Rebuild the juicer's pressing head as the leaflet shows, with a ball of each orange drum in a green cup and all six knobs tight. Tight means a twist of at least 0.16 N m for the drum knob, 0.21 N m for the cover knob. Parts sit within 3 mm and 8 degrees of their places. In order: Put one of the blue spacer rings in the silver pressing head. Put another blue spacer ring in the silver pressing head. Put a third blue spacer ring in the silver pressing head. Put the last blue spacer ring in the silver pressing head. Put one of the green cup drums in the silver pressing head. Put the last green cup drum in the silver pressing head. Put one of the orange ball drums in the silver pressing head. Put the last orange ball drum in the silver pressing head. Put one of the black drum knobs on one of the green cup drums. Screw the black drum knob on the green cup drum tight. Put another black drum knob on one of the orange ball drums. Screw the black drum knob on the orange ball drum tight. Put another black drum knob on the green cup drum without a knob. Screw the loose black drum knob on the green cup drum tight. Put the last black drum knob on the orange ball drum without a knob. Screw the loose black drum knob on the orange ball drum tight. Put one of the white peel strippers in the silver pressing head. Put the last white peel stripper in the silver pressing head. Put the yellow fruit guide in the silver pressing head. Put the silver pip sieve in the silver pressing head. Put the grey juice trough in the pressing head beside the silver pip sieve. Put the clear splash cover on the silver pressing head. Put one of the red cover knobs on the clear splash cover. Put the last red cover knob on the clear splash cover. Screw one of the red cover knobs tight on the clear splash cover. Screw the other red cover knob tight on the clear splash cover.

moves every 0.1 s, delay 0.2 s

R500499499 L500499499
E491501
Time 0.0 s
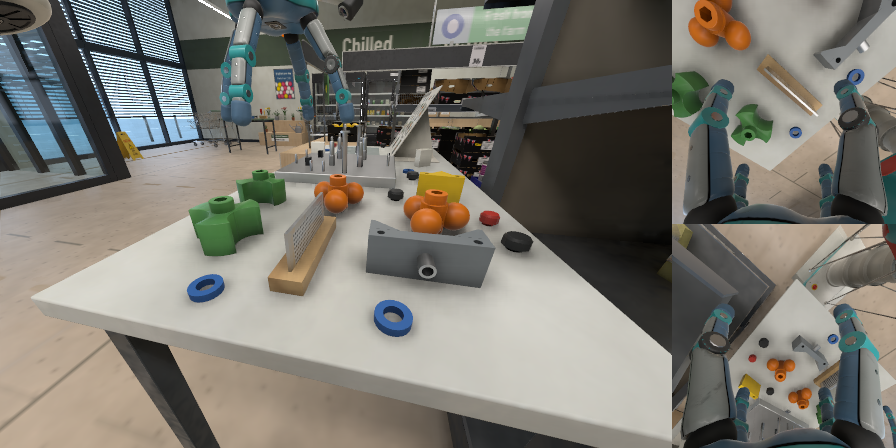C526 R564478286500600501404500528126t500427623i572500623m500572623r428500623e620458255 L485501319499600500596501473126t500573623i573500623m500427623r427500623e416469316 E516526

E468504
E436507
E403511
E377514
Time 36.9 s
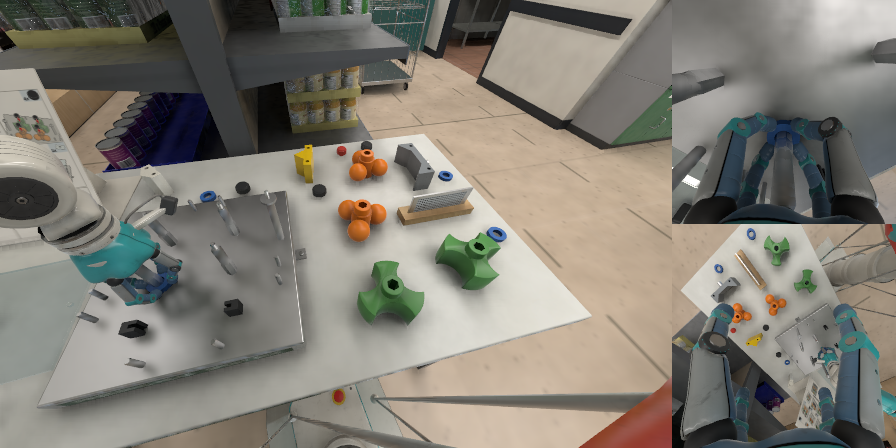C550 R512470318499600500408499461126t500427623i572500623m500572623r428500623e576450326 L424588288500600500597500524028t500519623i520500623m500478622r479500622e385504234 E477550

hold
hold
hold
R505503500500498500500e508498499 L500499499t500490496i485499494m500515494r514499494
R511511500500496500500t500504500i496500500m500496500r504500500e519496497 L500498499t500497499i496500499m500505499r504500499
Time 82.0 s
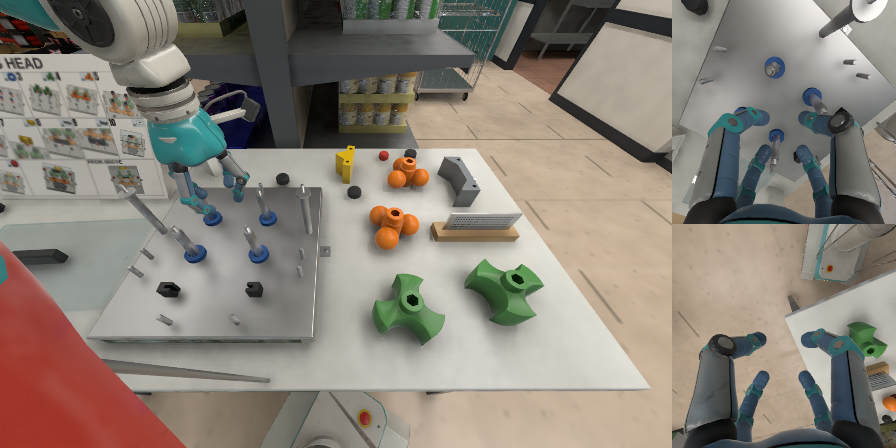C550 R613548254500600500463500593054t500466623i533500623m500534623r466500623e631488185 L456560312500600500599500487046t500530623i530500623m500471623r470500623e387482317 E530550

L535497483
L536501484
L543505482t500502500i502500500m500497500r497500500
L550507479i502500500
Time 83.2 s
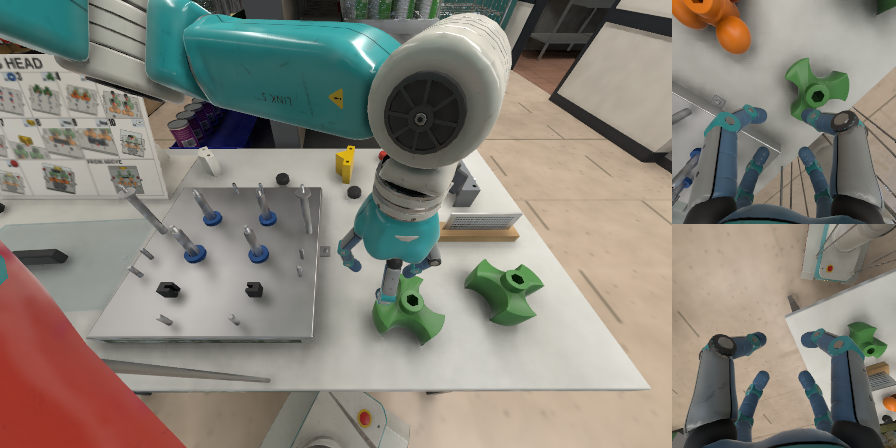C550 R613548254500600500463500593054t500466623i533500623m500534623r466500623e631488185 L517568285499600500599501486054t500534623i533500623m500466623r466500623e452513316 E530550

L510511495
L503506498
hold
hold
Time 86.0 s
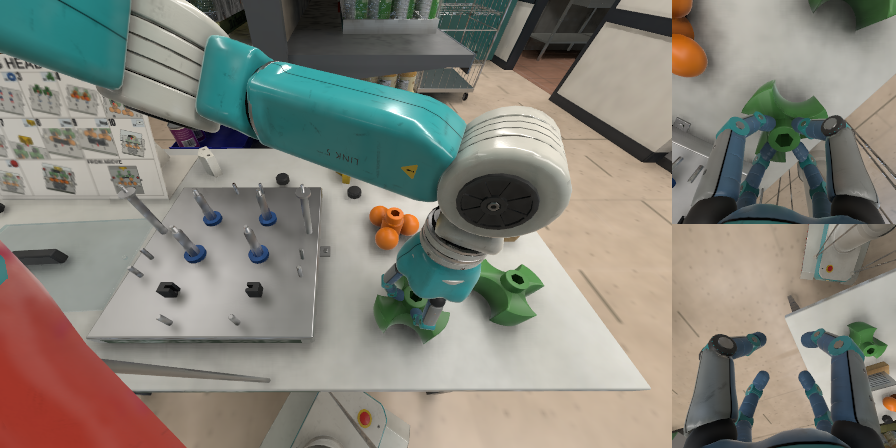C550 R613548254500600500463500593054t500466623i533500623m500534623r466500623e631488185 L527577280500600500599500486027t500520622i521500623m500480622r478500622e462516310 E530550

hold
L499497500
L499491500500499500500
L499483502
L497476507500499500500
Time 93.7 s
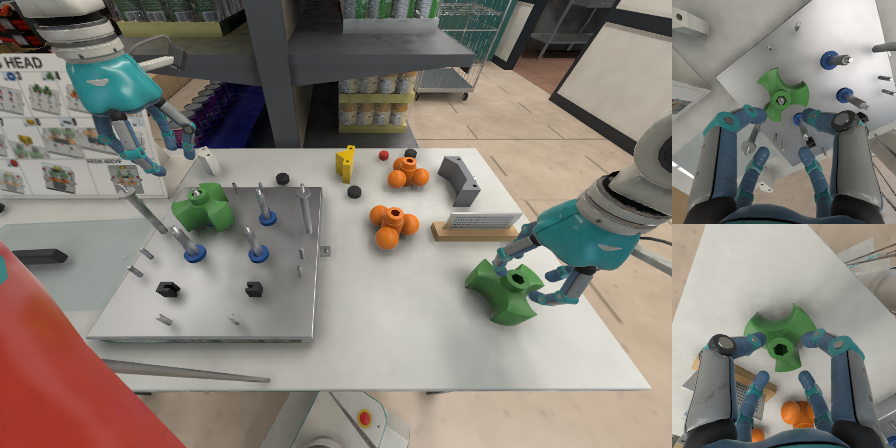C550 R572574290500600500401500514054t500466623i533500623m500534623r466500623e608507229 L433550324500600500598500522054t500534623i533500623m500466623r467500623e372462304 E530550

R501511500
R500507499
R500503499
hold
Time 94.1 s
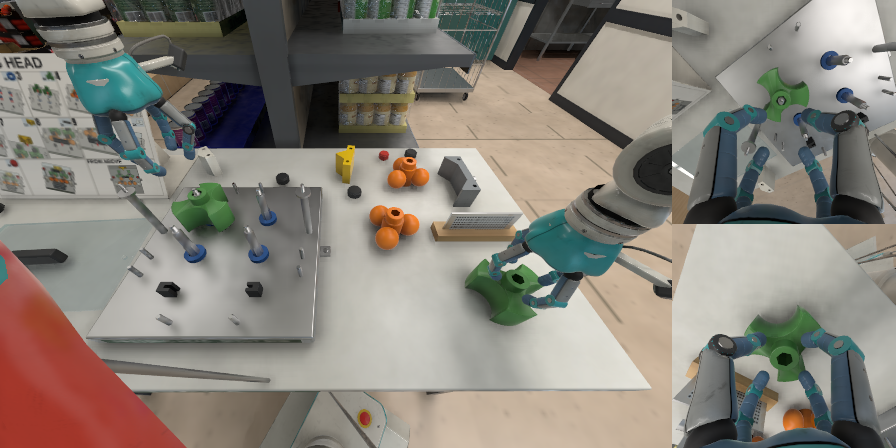C550 R573579290500600500401500514054t500466623i533500623m500534623r466500623e606508229 L433550324500600500598500522054t500534623i533500623m500466623r467500623e372462304 E530550

hold
Rt500504500i496500500m500495500r504500500
Rt500511500i488500500m500488500r512500500
Rt500511500i488500500m500488500r512500500
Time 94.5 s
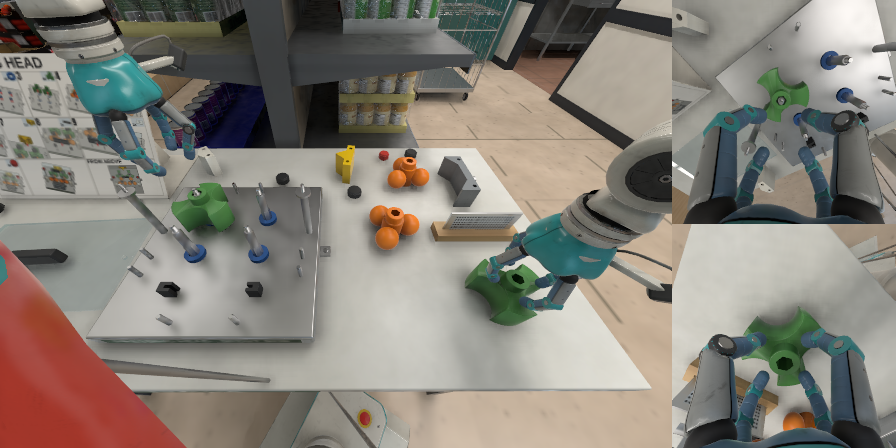C550 R573581290500600500401500514054t500466623i533500623m500534623r466500623e606509228 L433550324500600500598500522054t500534623i533500623m500466623r467500623e372462304 E530550

Rt500512500i488500500m500488500r512500500
Rt500503499i495500498m500494498r505500498
Rt500506497i488500494m500488494r513500494
Rt500511494i479500489m500480489r521500489
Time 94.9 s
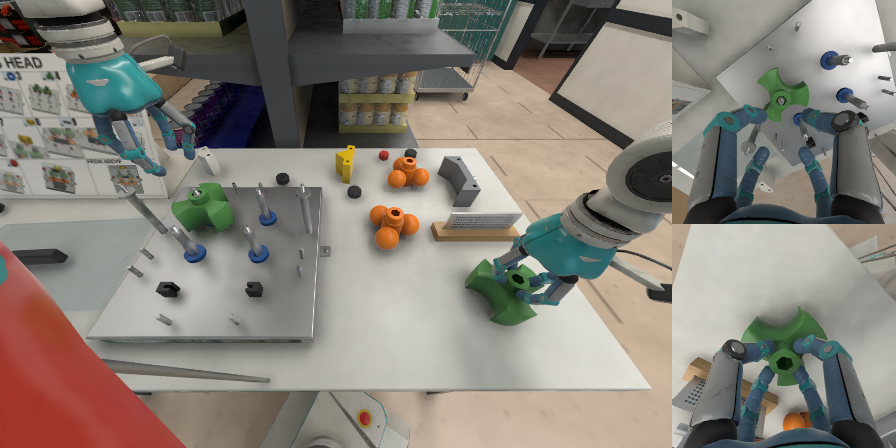C550 R573580290500600500401500514030t500479623i523500624m500522624r476500624e606509228 L433550324500600500598500522054t500534623i533500623m500466623r467500623e372462304 E530550

Rt500515492i475500486m500476486r525500486
R499496500t500513493
R499492500i476500487
R499487500t500512494
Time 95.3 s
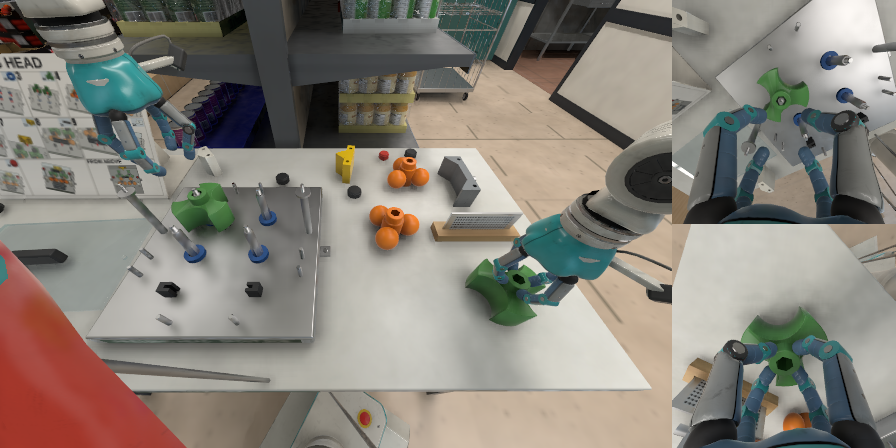C550 R573581290500600500401500514026t500481621i521500622m500521622r478500622e606509228 L433550324500600500598500522054t500534623i533500623m500466623r467500623e372462304 E530550

R500485499
R500485499
R500489499
hold
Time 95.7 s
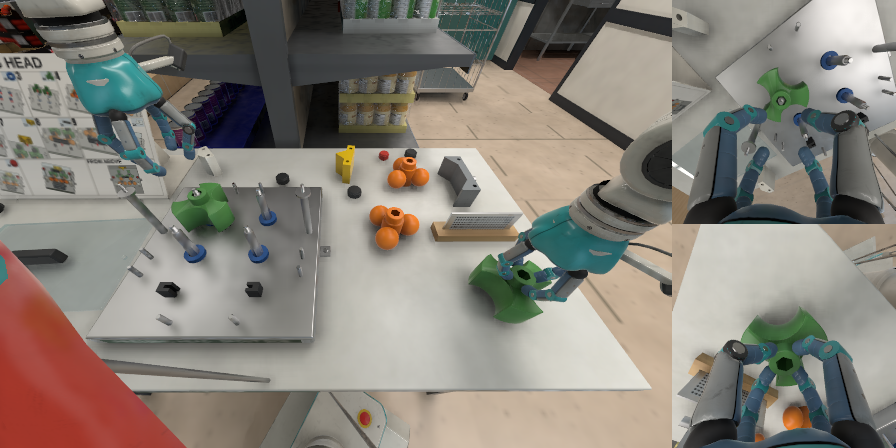C550 R573577290500600500401500514026t500481621i521500622m500521622r478500622e607508228 L433550324500600500598500522054t500534623i533500623m500466623r467500623e372462304 E530550

hold
hold
R500491500
R500482500
R500468500
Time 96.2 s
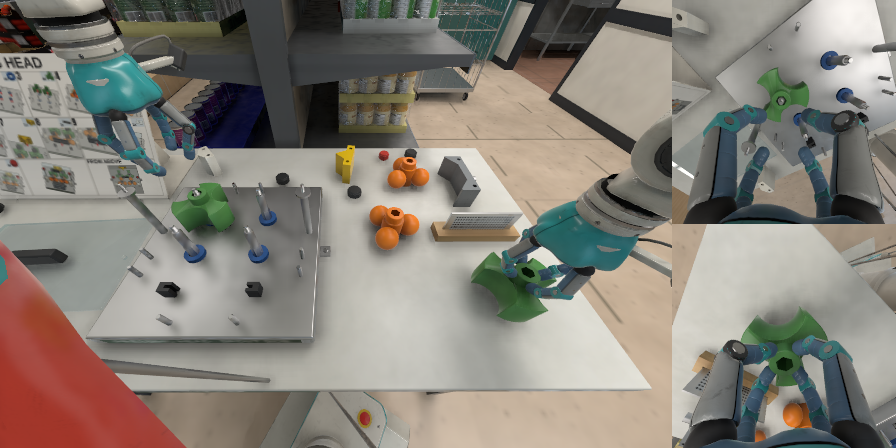C550 R573575290500600500401500514026t500481621i521500622m500521622r478500622e608507228 L433550324500600500598500522054t500534623i533500623m500466623r467500623e372462304 E530550

R500456499
R501447499e513475504
R501445499e512472506
R502449500
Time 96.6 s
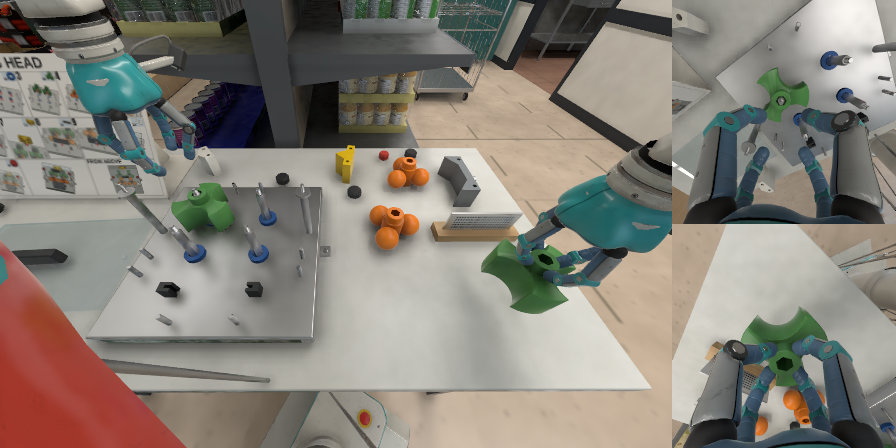C550 R573563290500600500401500514026t500481621i521500622m500521622r478500622e611502229 L433550324500600500598500522054t500534623i533500623m500466623r467500623e372462303 E530550

R503455500
R502458500
R501461500
R500473500
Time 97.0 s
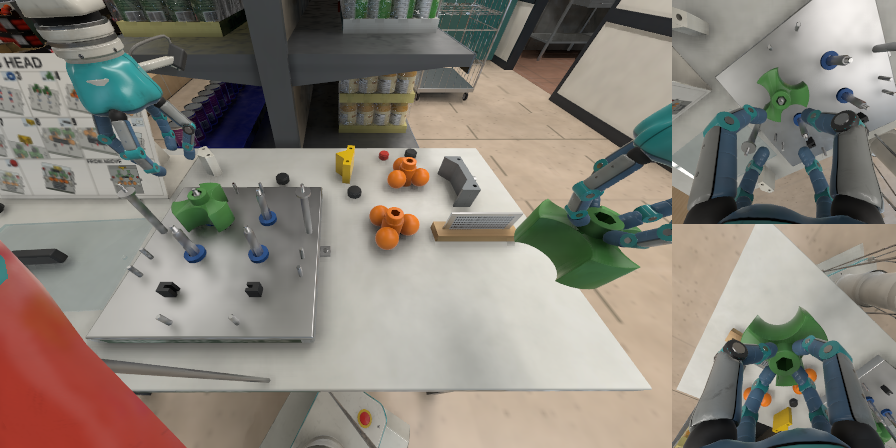C550 R574542290500600501401500514026t500481621i521500622m500521622r478500622e615491231 L433550324500600500598500522054t500534623i533500623m500466623r467500623e372462304 E530550

R500486500
hold
hold
Ri476501487r524501487
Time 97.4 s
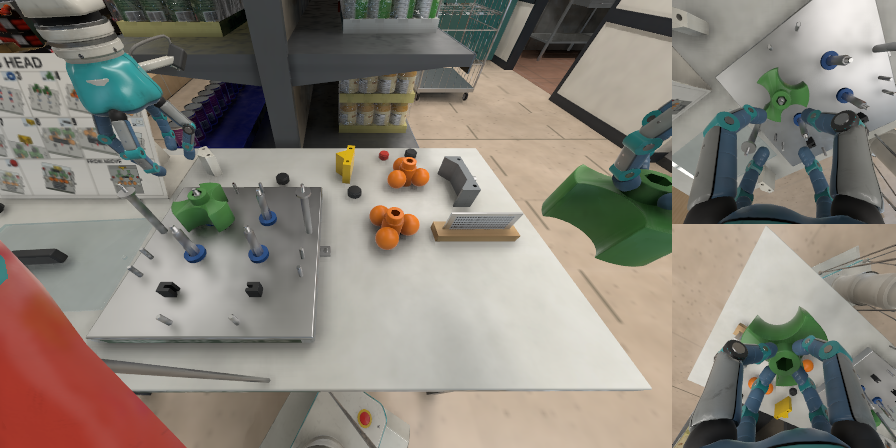C550 R574532290500600500401500514026t500481621i521500622m500521622r478500622e616486232 L433550324500600500598500522054t500534623i533500623m500466623r467500623e372462304 E530550

Ri476501487r524501487
Ri476501487r524501487
Ri476501487r524501487 B500500504
Ri476502487m500476487r524502487 B500500512
R499497499i476502487r524502487 B500500524
R498497499i476502487r524502487 L498498498 B501501533
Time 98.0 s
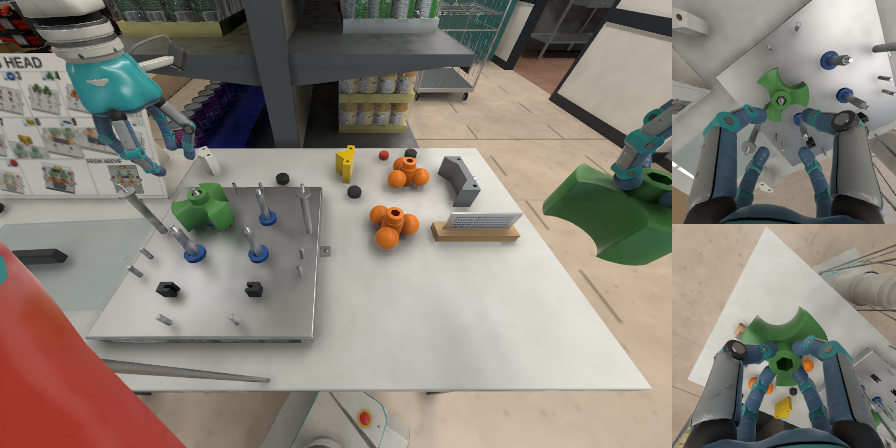C550 R574532290500600500401500514026t500481621i521500622m500521622r478500622e616486232 L433550324500600500598500522054t500534623i533500623m500466623r467500623e372462303 E530550

Ri476502487r524502487 B501502541
R499498501t500511494i476502487r524502487 B500503548
Ri476502487r524502487 L500499500 B500504556
Ri476502487r524502487 B501506562
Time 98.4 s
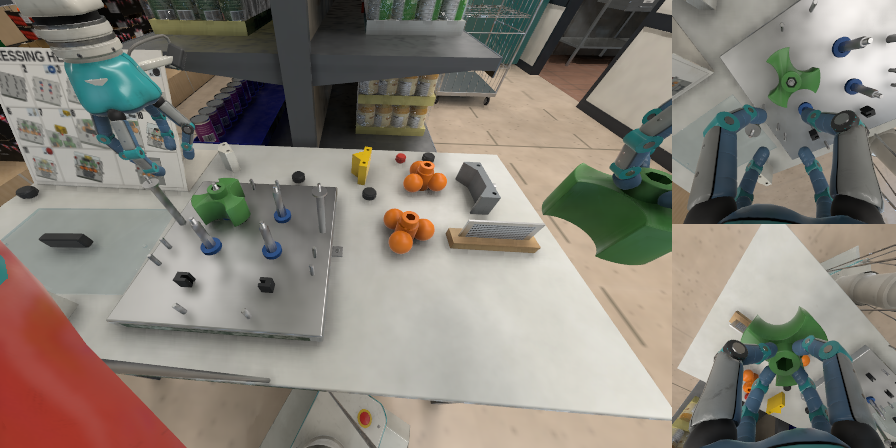C550 R574531291500600500401500514026t500481621i521500622m500521622r478500622e616486233 L433549324500600500598500522054t500534623i533500623m500466623r467500623e372462304 E530550

Ri476502487r524502487 B501508567
Ri476502487r524502487 L499499500 B501509571
Ri476502487r524502487 B501511574
R499498500i476502487r524502487 B500514575
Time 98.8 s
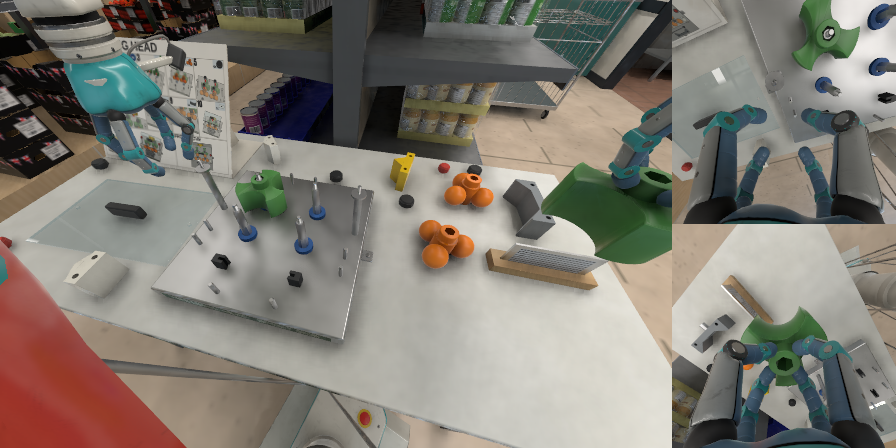C550 R574531291500600500401500514026t500481621i521500622m500521622r478500622e616486233 L433549324500600500598500522054t500534623i533500623m500466623r467500623e372462304 E530550

Ri476502487r524502487 B499516574
Ri476502487r524502487 B499519575
R499497499500499500500i476502487r524502487 B499522576
Ri476502487r524502487 B499524575
